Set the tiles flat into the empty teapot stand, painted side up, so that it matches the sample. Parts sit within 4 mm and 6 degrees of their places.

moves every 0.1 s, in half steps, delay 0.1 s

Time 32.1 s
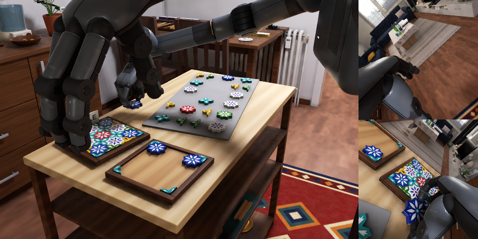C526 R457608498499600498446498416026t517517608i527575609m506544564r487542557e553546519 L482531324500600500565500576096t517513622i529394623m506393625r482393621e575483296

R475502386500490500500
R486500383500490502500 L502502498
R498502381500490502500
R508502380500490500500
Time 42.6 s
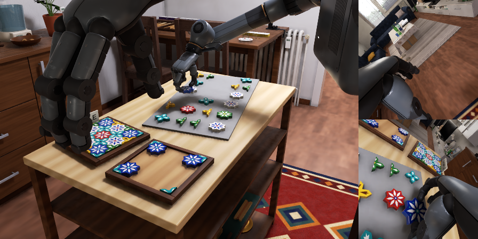C526 R502608531499600499429499430026t517517608i527575609m506545564r487542557e598533541 L482531324500600500565500576096t517513622i529394623m506393625r482393621e575483296

R456500387498466500500
R460500386498466502500
R464502386500466502500
R470502385500466500500
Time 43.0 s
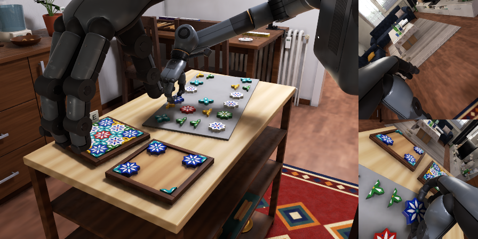C526 R493608507499600499449499414026t517517608i527575609m506545564r487542557e586539538 L482531324500600500565500576096t517513622i529394623m506393625r482393621e575483296

R474500382500464500500
R478500382500464500500
R482502383500466500500
R486502383498466500500
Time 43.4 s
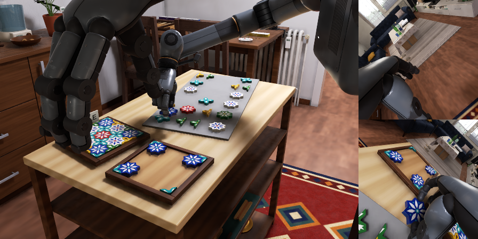C526 R488608481499600499473499404026t517517608i527575609m506545564r487542557e572544532 L482531323500600500565500576096t517513622i529394623m506393625r482393621e575483296

R490500380498466500500
R496500379500466500500
R498502381500466500500
R500502379498466500500
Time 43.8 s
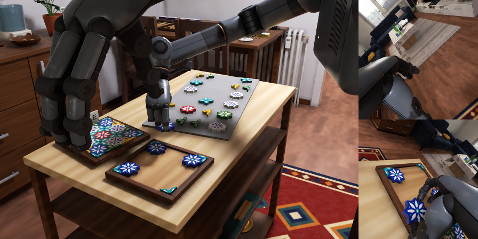C526 R487608458500600499495499400026t517517608i527575609m506545564r487542557e561547525 L482531324500600500565500576096t517513622i529394623m506393625r482393621e575483296

R503502376498466500500e439518434
R506512378500466500500e441518425
R506522380500466500500
R508526392500470502500
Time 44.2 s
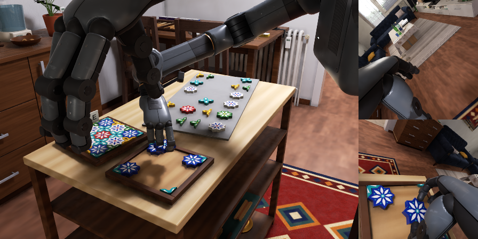C526 R488611429500600498524498403026t517517608i527575609m506545564r487542557e545552505 L482531323500600500565500576096t517513622i529394623m506393625r482393621e575483296

R508526408500476502500
R505526433500482500500
R504522453498486500500
R502516473498492502500
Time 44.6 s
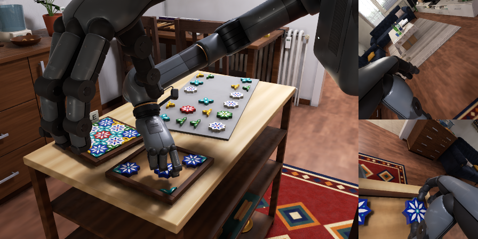C526 R489616413500600498539498408026t517517608i527575609m506545564r487542557e539554491 L482531323500600500565500576096t517513622i529394623m506393625r482393621e575483296

R502512486500496502500
hold
R500504498
hold
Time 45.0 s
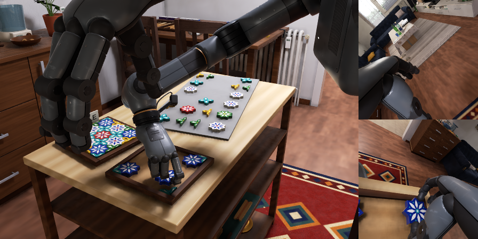C526 R490617411500600499540499408026t517517608i527575609m506545564r487542557e538554490 L482531323500600500565500576096t517513622i529394623m506393625r482393621e575483296

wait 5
R498500498
hold
R500502500
hold
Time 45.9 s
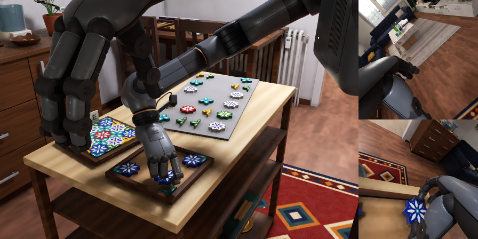C526 R489617411500600499540499408026t517517608i527575609m506545564r487542557e538554489 L482531323500600500565500576096t517513622i529394623m506393625r482393621e575483296

R500504500500500498500
R500508500501500496500
R500510500
R500514500
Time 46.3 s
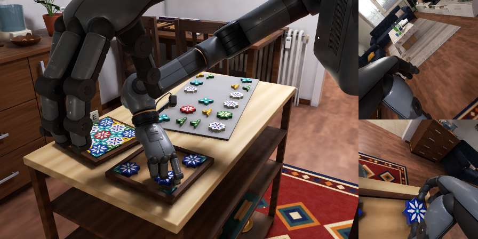C526 R489618411502600499540499408026t517517608i527575609m506545564r487542557e538554488 L482531323500600500565500576096t517513622i529394623m506393625r482393621e575483296

R500514498
R501510496
R503506494
R501506496
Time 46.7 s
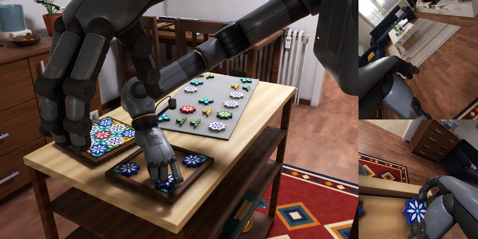C526 R489620410502600499540499408026t517517608i527575609m506545564r487542557e538555487 L482531323500600500565500576096t517513622i529394623m506393625r482393621e575483296

hold
hold
R500502500t502507498r500501499
hold
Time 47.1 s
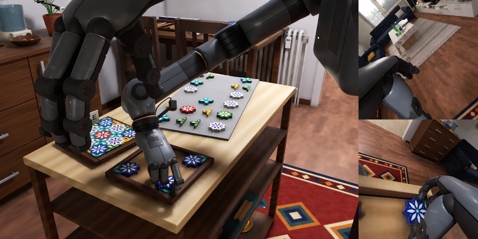C526 R490620410502600499540499408026t517517608i527575609m506545564r487542557e538555487 L482531323500600500565500576096t517513622i529394623m506393625r482393621e575483296

hold
R500500500t501504499i500496499
R500498500t499500500i500499500r500499501
R500488502t500499500i500501500
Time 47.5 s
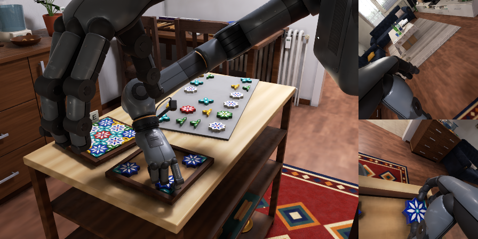C526 R490620410502600499540499408026t517517608i527575609m506545564r486543556e538555487 L482531323500600500565500576096t517513622i529394623m506393625r482393621e575483296

R501478506t500498500i500502500
R504472518t500497500i500503500m500500501r500500501
R509472535t500498500m500499505r500499505
R516482558500498500500m500500506r500499505
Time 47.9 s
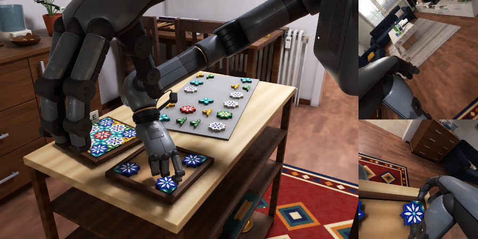C526 R491614414501600499540499408030t517515608i527578609m506545566r487542559e539553493 L482531323500600500565500576096t517513622i529394623m506393625r482393621e575483296

R521494580m500500506r500499506
R526502601500496498500m500500505r500499505
R531504613500496498500m500499505
R532502619500496500500r500500502
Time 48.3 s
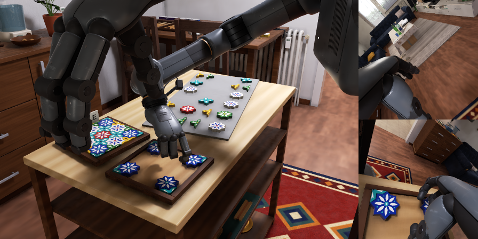C526 R495613431501600499542499409030t517514608i527578609m506544572r487540565e544552504 L482531323500600500565500576096t517513622i529394623m506393625r482393621e575483296

R532502619500496500500t501500500
R530502617500496500500
R530502619500496498500
R532502619500496498500
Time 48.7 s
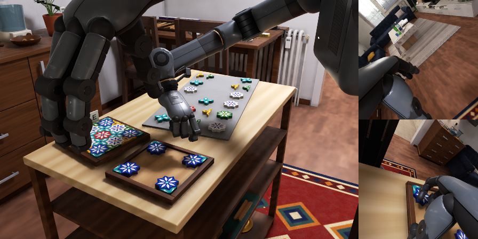C526 R502613457500600499545499410030t517514608i527578609m506544575r487540566e557549520 L482531324500600500565500576096t517513622i529394623m506393625r482393621e575483296

R532502619500496500500e557478547
R530502619
R532502619500496498500
R532502619
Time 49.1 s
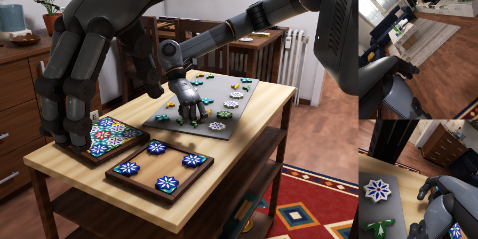C526 R508613482500600499547499412030t517514608i527578609m506544575r487540566e569544531 L482531324500600500565500576096t517513622i529394623m506393625r482393621e575483296

R530502619502496500500
R530502619502496500500
R532502619500496500500
R532504619500496500500
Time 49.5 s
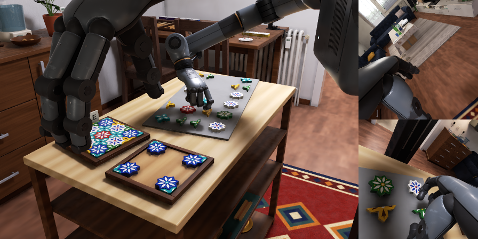C526 R516613511500600499550499413030t517514608i527578609m506544575r487540566e580537538 L482531323500600500565500576096t517513622i529394623m506393625r482393621e575483296

R530506617
R526514603502498500500
R524524588502496500500
R519528568
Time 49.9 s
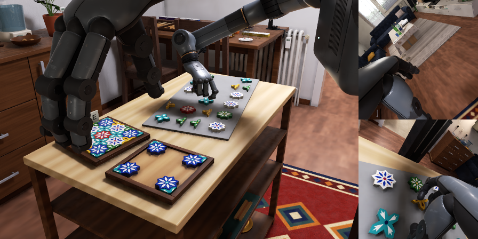C526 R522616534499600499552499414030t518514608i527578609m506544575r487540566e583535539 L482531324500600500565500576096t517513622i529394623m506393625r482393621e575483296

R512524547
R506518527
R502512514
R501508504
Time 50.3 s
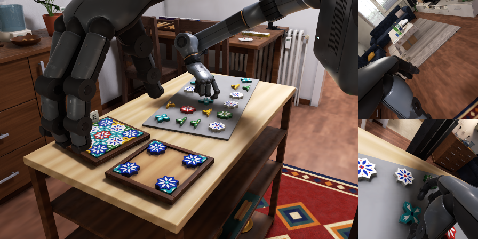C526 R524619541500600499552500415030t518514608i527578609m506544575r487540566e581537538 L482531324500600500565500576096t517513622i529394623m506393625r482393621e575483296

R500504500
hold
hold
R500508500t500505500i500495500
R500516500
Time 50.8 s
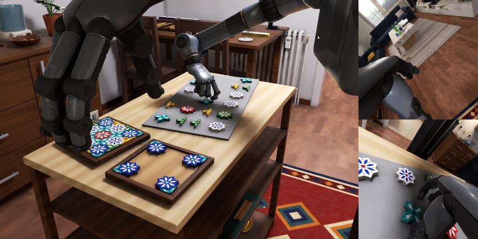C526 R524620541500600500552500415028t518515608i527577609m506544575r487540566e581537538 L482531323500600500565500576096t517513622i529394623m506393625r482393621e575483296

R500520500i500495500
R500518500t500503500i500495500
Rt500503500i500495500
Ri500495500
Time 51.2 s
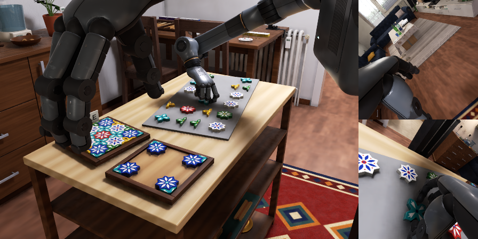C526 R524623541500600500552500415020t518520608i526570609m506544575r487540566e580539537 L482531324500600500565500576096t517513622i529394623m506393625r482393621e575483296

Rt500503500i500495500
Rt500503500i500495500
Rt500503500i500495500
Rt500500499i500499499
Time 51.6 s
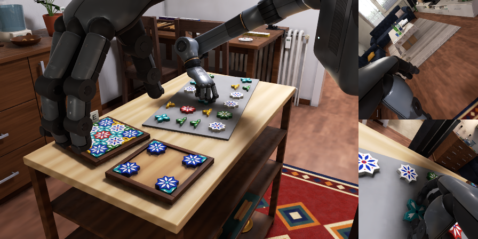C526 R524623541500600500552500415015t517523609i526566610m506544575r487540566e580539537 L482531323500600500565500576096t517513622i529394623m506393625r482393621e575483296

R500492500t500502498i500497498m500500499r500500499
R497480496t500505498i499495497m500500497r500500497
R490472483498502500500t500506498i499494497
R479468466498506500500t501505498m500500497r500500497
R466470446500510500500m500500497r500500497
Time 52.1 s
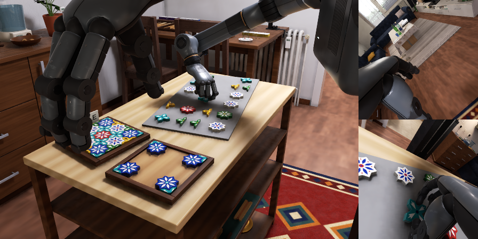C526 R523618539499600499551499414015t517524608i526566609m506544572r487540564e581536538 L482531324500600500565500576096t517513622i529394623m506393625r482393621e575483296

R454474430500512500500m500500497r500500497
R444484411500516500500
R438494397500518500500m500500497r500500497
R439502389500518500500
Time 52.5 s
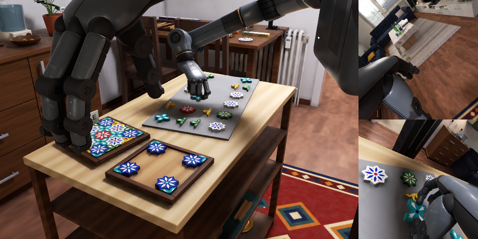C526 R514613525499600500544500410015t517524608i526566609m506544569r487540561e579536537 L482531324500600500565500576096t517513622i529394623m506393625r482393621e575483296

R441502389498518500500
R445502388498518500500m500500497r500501498
R449502388500518500500
R454504387500518502500
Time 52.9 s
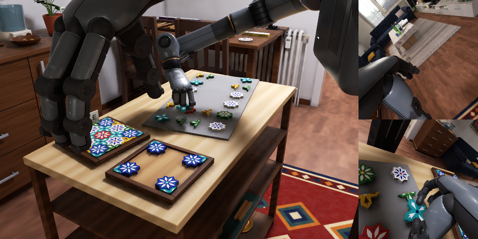C526 R500613498500600499529499404015t517524608i526566609m506544565r487541557e569543531 L482531323500600500565500576096t517513622i529394623m506393625r482393621e575483296

R457502389498520502500m500501499r500502499
R460502386498520502500
R465502388500518502500
R468502385500518502500
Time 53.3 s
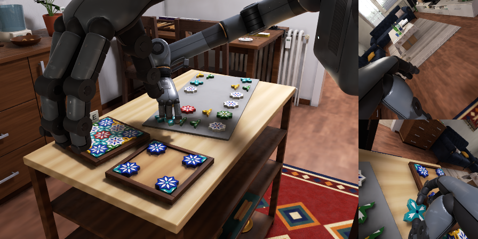C526 R491613473500600499515499401015t517524608i526566609m506545564r486543556e561547525 L482531324500600500565500576096t517513622i529394623m506393625r482393621e575483296

R473502387498518500500
R476506398498516500500
R480508414500514502500
R485514435500512502500
